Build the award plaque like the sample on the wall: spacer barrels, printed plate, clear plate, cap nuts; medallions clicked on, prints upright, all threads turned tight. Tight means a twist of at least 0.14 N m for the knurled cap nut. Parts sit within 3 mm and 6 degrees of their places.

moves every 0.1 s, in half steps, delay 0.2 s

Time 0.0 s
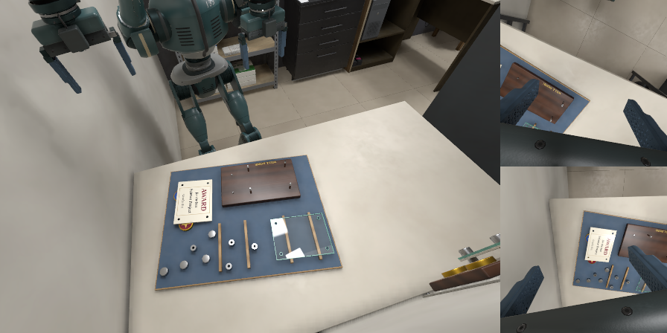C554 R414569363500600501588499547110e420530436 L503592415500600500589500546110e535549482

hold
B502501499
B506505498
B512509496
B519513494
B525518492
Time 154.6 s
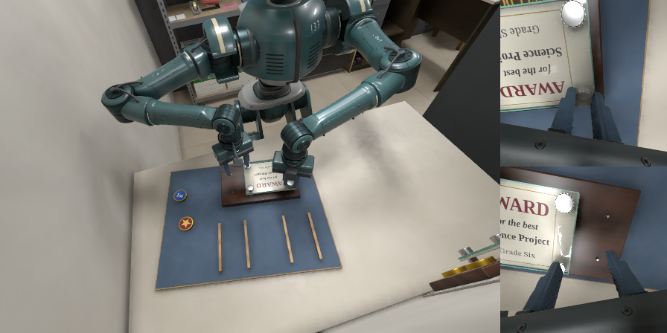C554 R475651354500600500415501447057e403592379 L520657345499600500597501476021e586585379

R440510444499464501500
R440512444499464501500
R440514444500464500500
R440514444500464500500
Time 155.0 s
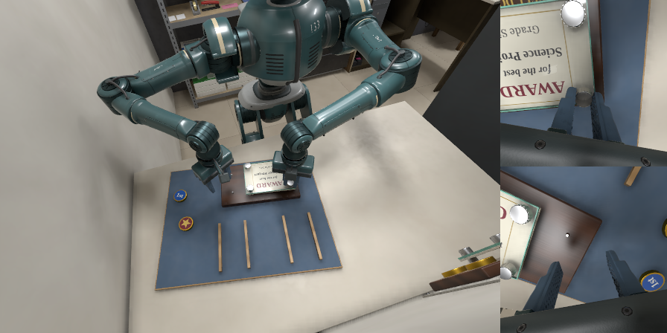C554 R463652343500600500431500428057e401591383 L520657345499600500597501476021e586585379

R440514444499464501500
R439514442499462501500
R440514444500462500500
R449512449500468500500
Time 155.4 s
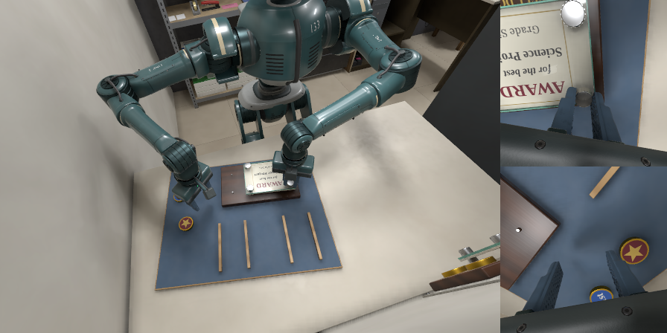C554 R450655330500600500452501412057e400591385 L520657345499600500597501475021e586585379

R458510459499474501500
R472506474499482501500
R486502488
R497500497
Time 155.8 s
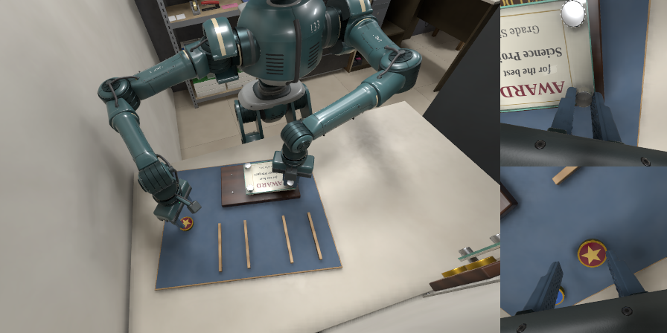C554 R437658318500600500477500403057e401593383 L520657345499600500597501475021e586585379

hold
hold
R500518500
R500538500499500499500
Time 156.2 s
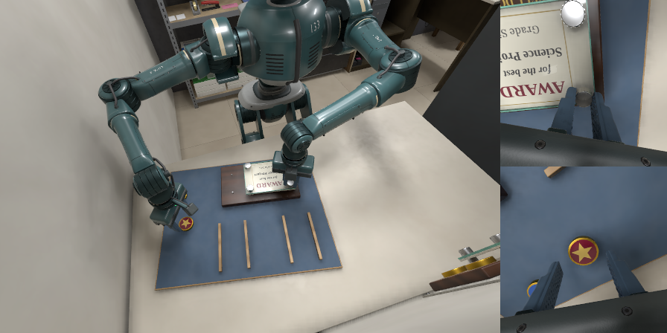C554 R437658317500600500479500402057e401593383 L520657345499600500597501475021e586585379

R501544499
R500538500e503500494
R500526500
R501512499
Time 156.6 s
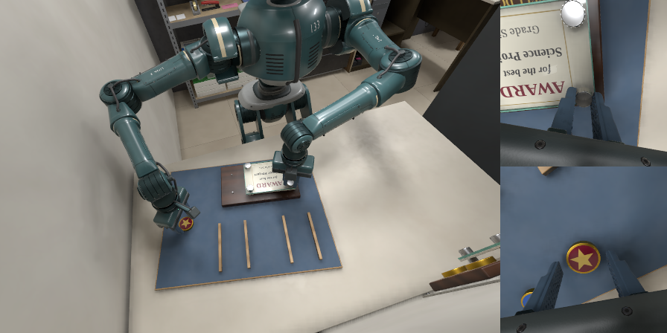C554 R437665317500600500479500402057e401594382 L520657345499600500597501475021e586585379

R501506501
hold
R500502500500500500460
R500502500500500500460
R500502500500500500460
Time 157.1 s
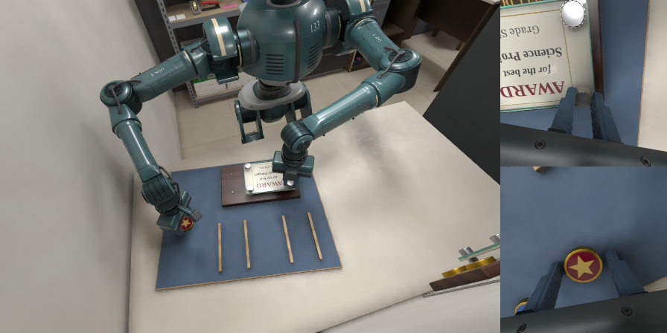C554 R437668317500600500479500402057e402594381 L520657345499600500597501475021e586585379

R500502500500500500460
R500502500500500500490
R500502500500500500490
R500502500500500500490
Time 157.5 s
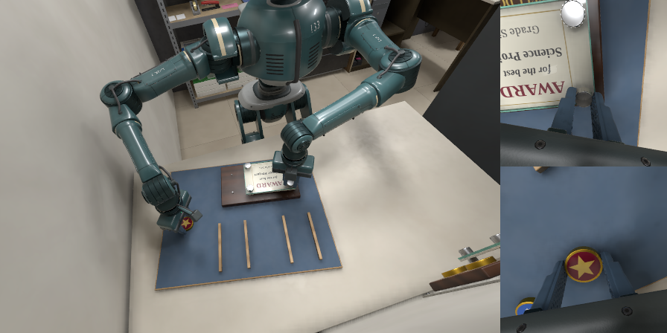C554 R437668317500600500479500402044e402594381 L520657345499600500597501475021e586585379

hold
R500498500
R500478500
R503456503
R522454515
R545462529500502500500
R563474542500504500500
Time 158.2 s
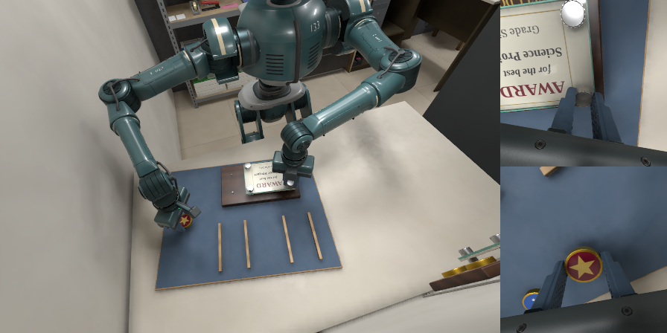C554 R439661319500600500479500402044e401592383 L520657345499600500597501475021e586585379

R574486551500506500500
R581492556
R582494557501504499500
R579492554501506499500
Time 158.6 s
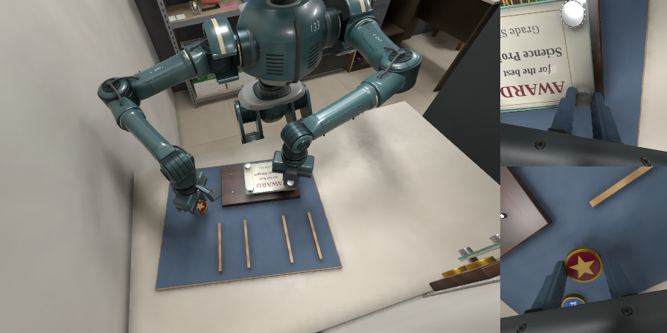C554 R452657328500600499476499403044e401592383 L520657345499600500597501475021e586585379

R577492551
R561494544500504500500
R540498531
R522498515
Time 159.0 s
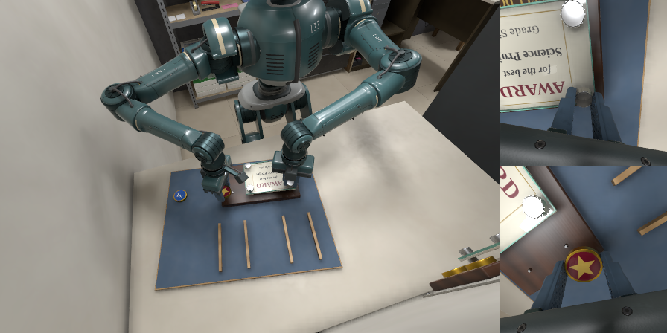C554 R471655340500600499472499404044e405594377 L520657345499600500597501475021e586585379

hold
R500500500
hold
hold
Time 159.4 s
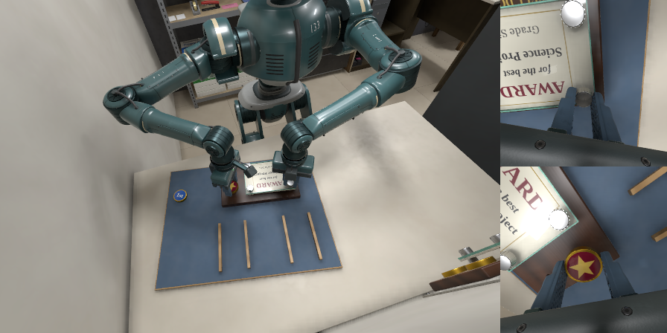C554 R474655342500600499472499404044e406594375 L520657345499600500597501475021e586585379

hold
R500512500
R500524500e504498496
R500526500
R501520499
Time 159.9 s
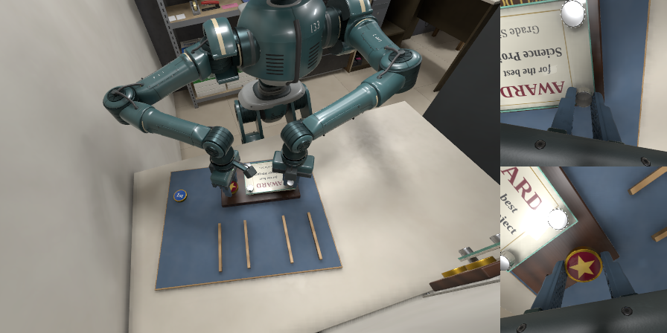C554 R474657342500600500472500404044e406594375 L520657345499600500597501475021e586585379

R500518500
R500512500
R500508500
R500508500
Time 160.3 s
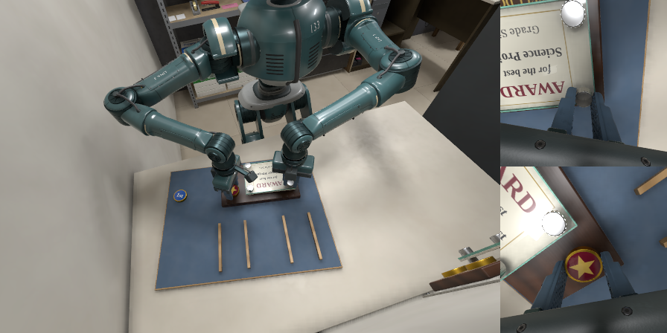C554 R474661342500600499472500404044e407595375 L520657345499600500597501475021e586585379

R500508500
R500506500
hold
hold
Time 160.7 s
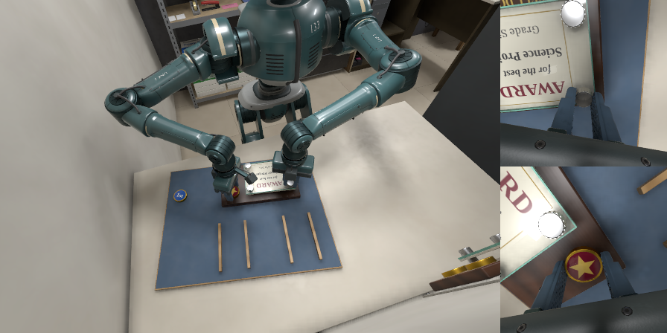C554 R474663342500600499472500404044e407595375 L520657345499600500597501475021e586585379

R500500500501500501510
R500500500501500501508
hold
R500496500
R500486500
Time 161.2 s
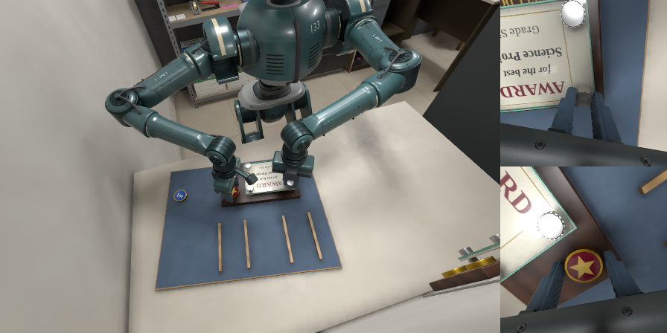C554 R474663342500600500472500404052e407596374 L520657345499600500597501475021e586585379

R500476500
R500482500
hold
hold
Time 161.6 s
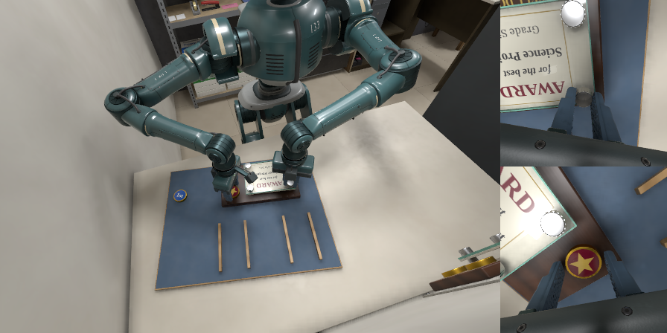C554 R474660342500600500472500404052e407595375 L520657345499600500597501475021e586585379

R500502500500500500480
hold
R500500500
hold
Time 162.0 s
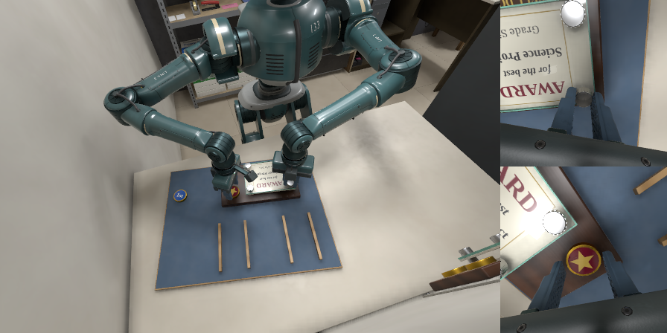C554 R474660342500600500472500404040e407595375 L520657345499600500597501475021e586585379

hold
hold
R500504500
R500510500
R500516500
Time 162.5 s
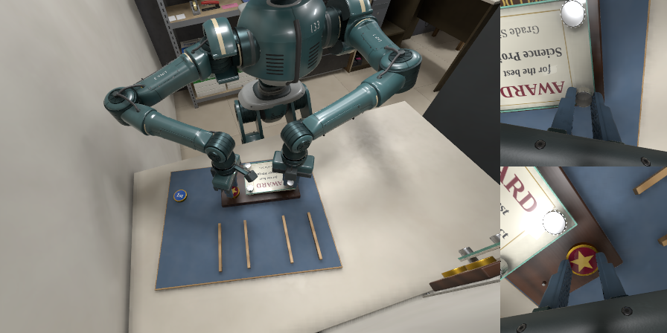C554 R474660342500600500472500404032e407595375 L520657345499600500597501475021e586585379

R500520500
R499528501
R499536501
R499540501
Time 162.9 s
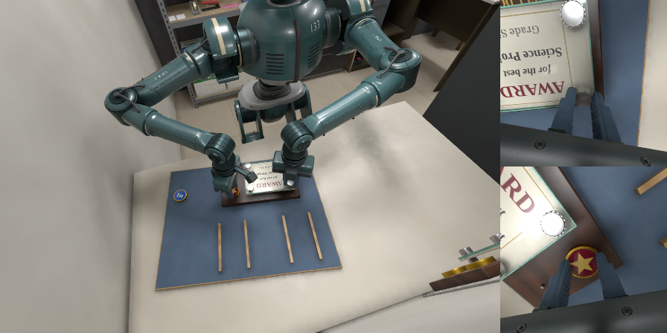C554 R474661342500600499472499404032e407595375 L520657345499600500597501475021e585585379

R500540500
R500538500
R500520500
R500502500501500499500
R501496501
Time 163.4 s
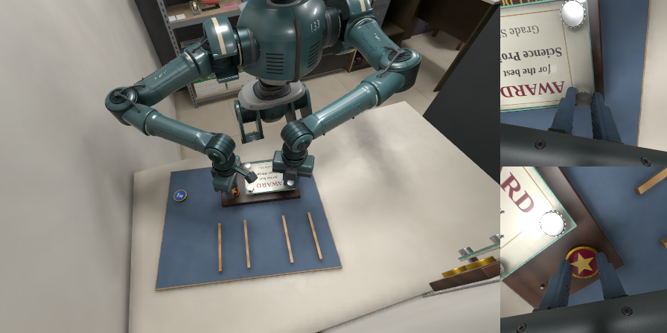C554 R474662342500600499472499404032e407595375 L520657345499600499597501475021e585585379

R501490501500500500521
hold
hold
hold
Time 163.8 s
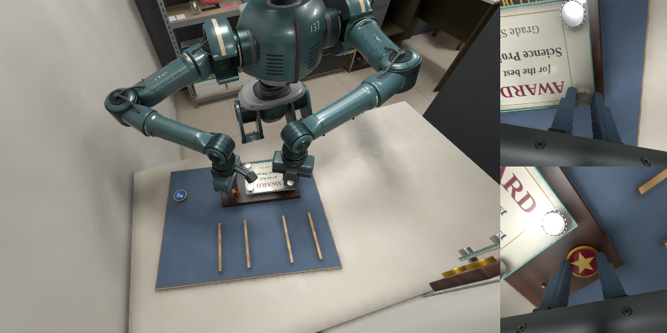C554 R474660342500600501472500404039e407595375 L520657345499600500597501475021e586585379

hold
R500502500
R500506500
R500512500
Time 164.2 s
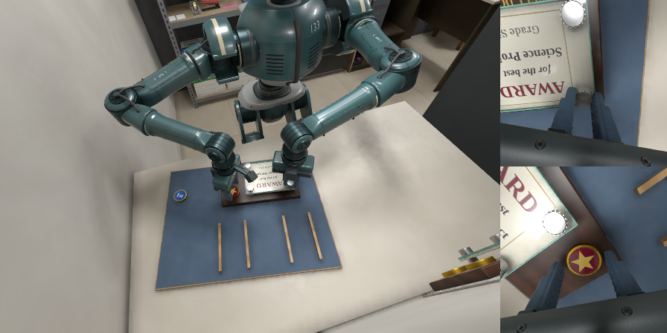C554 R474660342500600500472500404053e407595375 L520657345499600500597501475021e586585379

R500518500
R500514500
hold
hold
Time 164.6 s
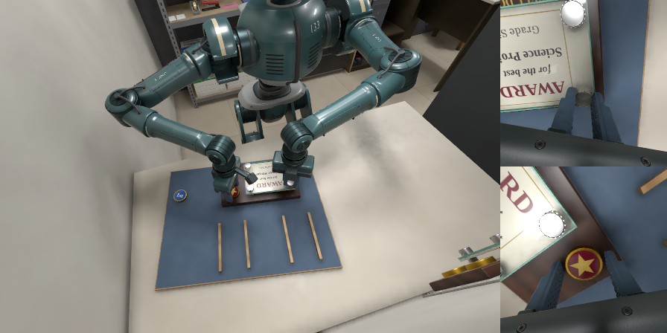C554 R474663342500600500472500404053e407596375 L520657345499600500597501475021e586585379

R500500500499500499460
R500500500500500500460
R500500500500500500460
R500500500500500500460
